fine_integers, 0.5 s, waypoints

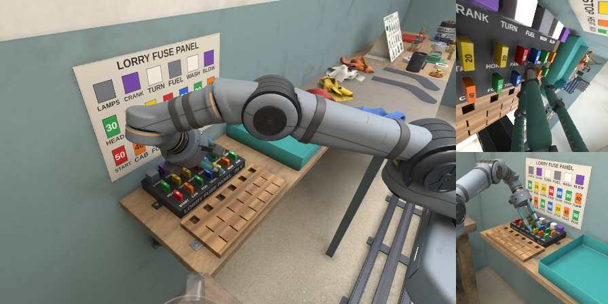R 650 99 65, 1 -67 -74, 87 -36 34, 42. Base. Camera 265 519 542, 50 -62 -61, -76 -65 3
65009,9867,6452,21203,12421,-4711,4228,0,0,0

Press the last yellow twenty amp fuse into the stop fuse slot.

64944,9841,8569,21240,12452,-4726,8228,0,-22,-1
